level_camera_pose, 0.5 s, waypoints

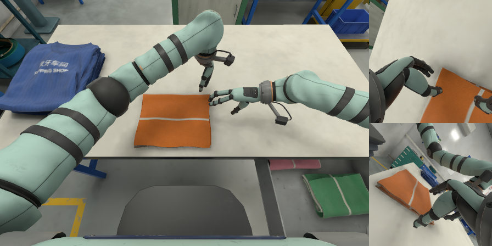R 124 423 271, -47 88 7, -87 -47 13, 79, tips 12 -7 104, 18 82 106, 4 86 106. L 66 433 368, -20 87 -45, -34 -49 -80, 39, tips 13 -14 105, 18 -65 105, 4 -65 105. Base. Head 0 53. Camera 1298, 0 89 45, 100 0 0
R531606318453588507413453513079t500500500i500500500m500500500 L516608342480587455466451420039t500500500i500500500m500500500 B500500500 E500500

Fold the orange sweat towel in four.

R525609317450586500414450500079t500500501i500503499 L520613344476582448465442426039i499499501m500499500
